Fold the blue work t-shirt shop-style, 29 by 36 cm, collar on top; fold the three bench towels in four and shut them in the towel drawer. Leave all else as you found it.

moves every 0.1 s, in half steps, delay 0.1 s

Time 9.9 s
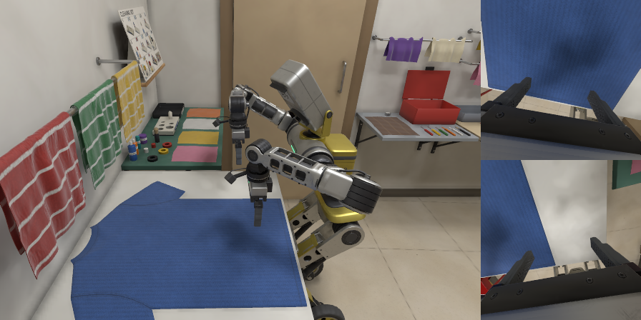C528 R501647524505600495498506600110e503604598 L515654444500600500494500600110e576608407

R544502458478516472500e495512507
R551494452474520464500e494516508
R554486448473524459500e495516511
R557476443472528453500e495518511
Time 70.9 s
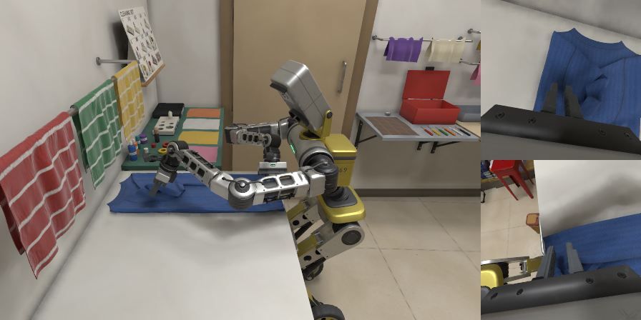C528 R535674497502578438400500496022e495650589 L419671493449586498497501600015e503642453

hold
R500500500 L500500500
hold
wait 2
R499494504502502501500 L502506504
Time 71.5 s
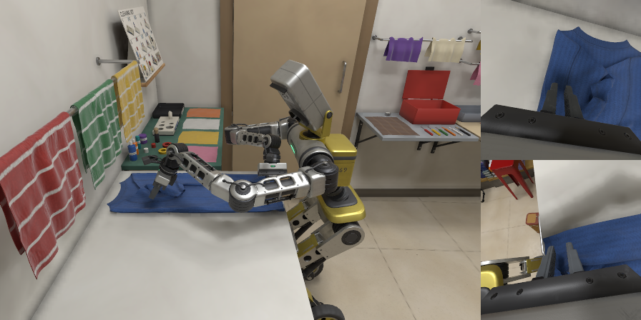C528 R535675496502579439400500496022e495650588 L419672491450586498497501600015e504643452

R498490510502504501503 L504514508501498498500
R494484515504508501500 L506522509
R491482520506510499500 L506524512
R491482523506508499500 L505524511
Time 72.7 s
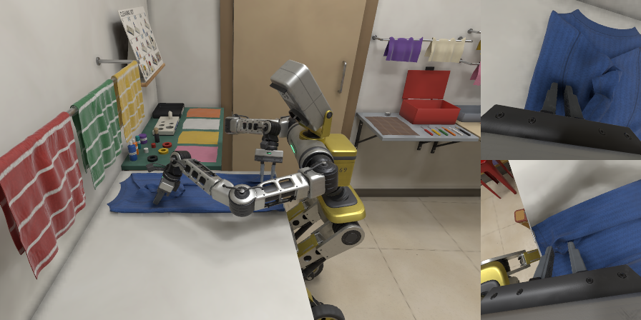C528 R528667510492586449401500516028e494641595 L420682496450587498496500600015e504648453

R471492548508520499503 L496500529499500504500
R469492551508522499500 L497502535499500504497
R468492553510522497500 L495502538
R469492551510524497500 L494500540500500503500
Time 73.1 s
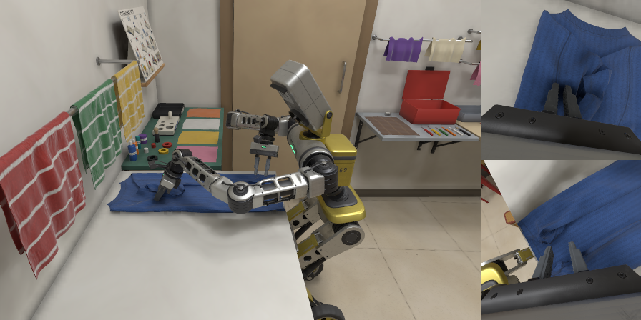C528 R522664523485589457406500533031e497637606 L419683503448585498496500600012e502648458

R472494551510526497500 L494498540
R473494552508528496500 L494498540499500504500
R472496551508528496500 L493498541
R472496551509526494500 L494498543500500503503
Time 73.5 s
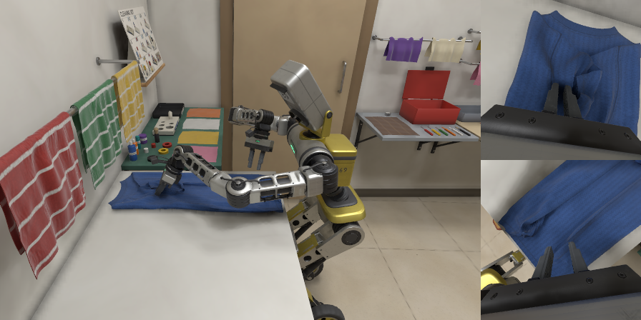C528 R515663534480592466414500551031e500635615 L418682512446584498496500600012e501647466

R472496551508526496500 L494496543500500503500
R472496554507528497500 L494496540499500504500
R472496554505528496500 L494496540499500504497
R473496552505526496500 L494498537500500503500
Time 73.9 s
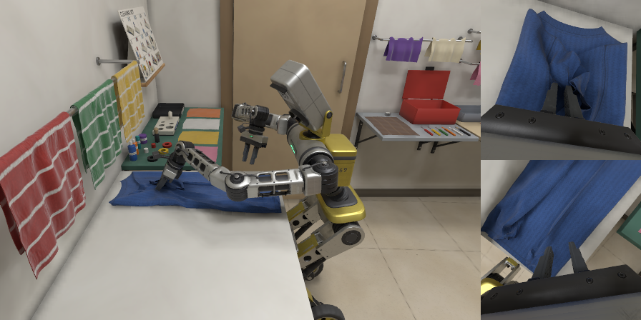C528 R510662544478594474425500566031e503635622 L417682520444583498496500600015e500646472

R473498552505526496500 L494498537500500503500
R472498551505526496500 L495496535499500504500
R469500547502526497500 L495494535
R468500541502526497500 L494492533
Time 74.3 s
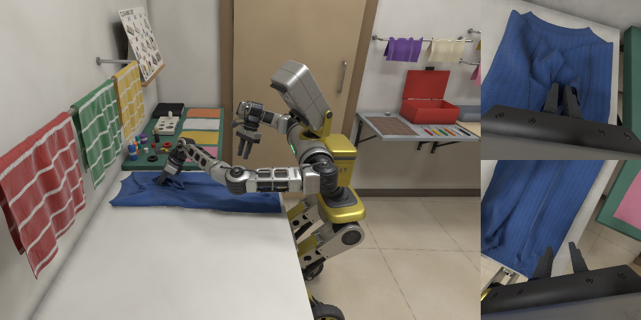C528 R504662555476595482439500579031e509635631 L416681528442581498496500600012e500645480

R469500537502524497500 L496488529
R475500529501520498500 L498486523502500501503
R481500521500514500500 L498488516
R489500509502508501500 L499494509
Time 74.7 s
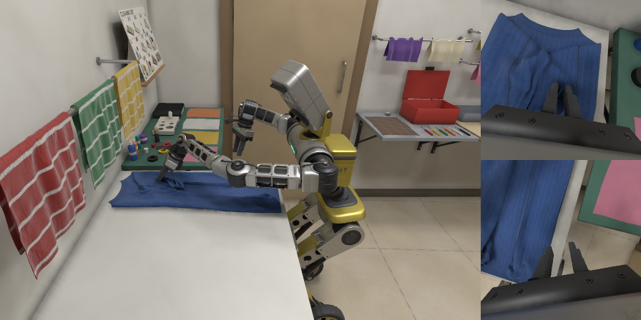C528 R498662562476596486453501588031e513636636 L415678534442581498496499600015e501643487

hold
R500500500500500500500
hold
hold
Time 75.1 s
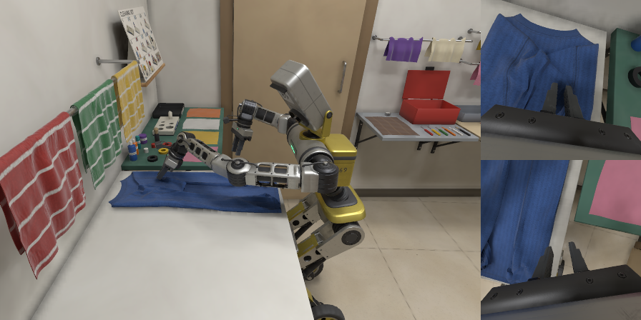C528 R497662563475596487455500589031e514636637 L415678534442581498496499600015e501642489

hold
hold
R482500497499504502500 L500498493
R459502496498506506500 L502494487498500499500
R435504491499510509500 L502490480500500497500
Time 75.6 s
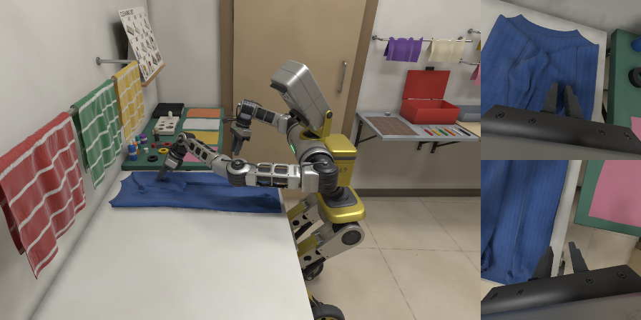C528 R494662563474596487457500590031e514636637 L415677533442581498496500600015e501642488

R418504491496514512500e489502488 L504486476500502497500
R411504491495514514500 L505488472500502497500e495492469
R409504490495514514500 L504488473501500496500e497488473
R409506490495514514500 L504490473
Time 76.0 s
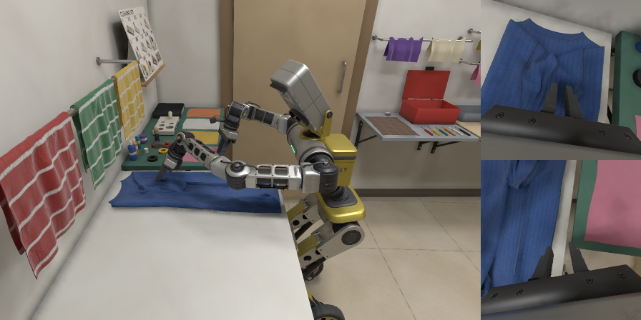C528 R477663561465593488465499594031e511637634 L416675528443582498497500600015e500642482

R409506490495514514500 L504494473500500497500
R409504490495514514500 L506496477500502497500
R408506489495514514500 L507500476501500496500
R403508488495512511500 L506502475501500496500
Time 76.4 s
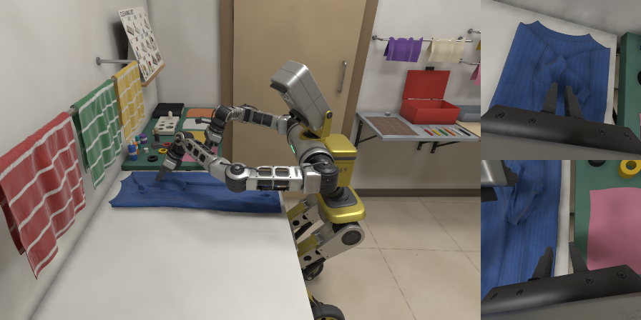C528 R457664559455589489476499597031e507639629 L417673523445584499497500600015e500641477

R400508489495510511500 L504500476500500497500
R398510489498510510500e477500459 L506502475500500497500
R397512486498510510500e474498450 L507502476500500497500
R397510486496512512500e477500449 L507502476500500497500
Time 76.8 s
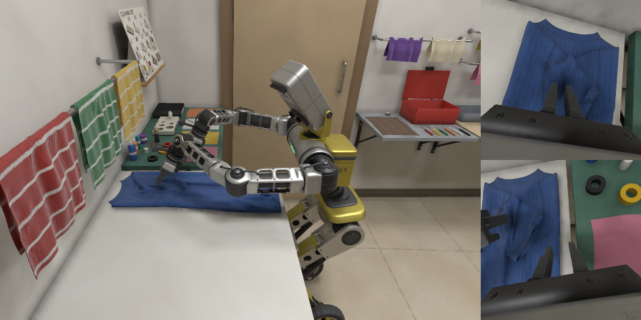C528 R435667557449585491484501599031e502640621 L418674517447585498497500600015e500642472

R402512487496512512500 L508502479500500497500
R408512489496510512500 L505504479500500497500
R415514489498510510500 L505504479500500497500
R425514491498510510500 L507504483500500497500
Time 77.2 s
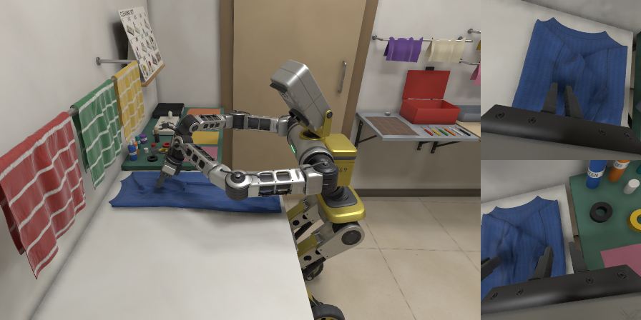C528 R415670554442581493492502600031e497640609 L419674512449586498497500600015e500642467

R437516492496508509500 L506504487
R447518495497506508500 L505506489501500498500
R453520494498502506500 L505508489
R457522494498500506500 L504508491
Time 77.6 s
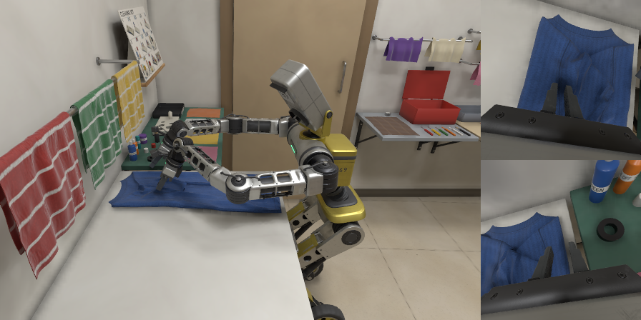C528 R402673553437578496497503600031e495642598 L421676510450586499497500600015e501643464

R462524495497500505500 L503508492
R471524496 L502510494
R481524496498500503500 L502512494
R490522498 L502510497
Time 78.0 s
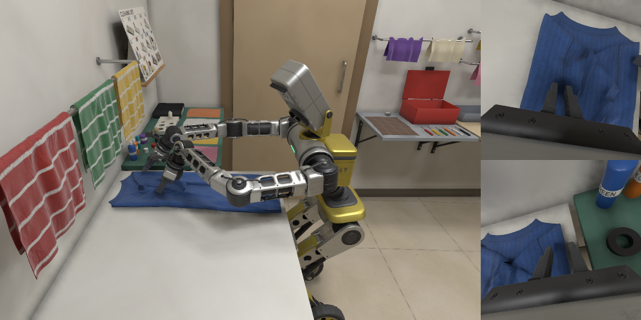C528 R394679552435576494497505600031e494643588 L422678508450586499497500600015e502645461

R494520501 L501508498
R499518502 L501508498
R500518500 L501510498
R500514500 L498508499
